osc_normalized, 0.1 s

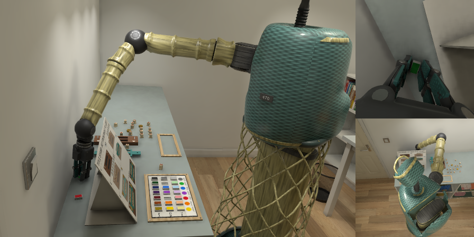R 760 -530 25, 9 -5 -100, -31 95 -7, 27. Base. Camera 1267 560 799, -66 -65 -37, -73 68 9

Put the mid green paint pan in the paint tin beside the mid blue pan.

[0.003, 0.001, 0.001, 0.000, 0.000, 0.000, 0.99, 0.000, 0.000, 0.000]
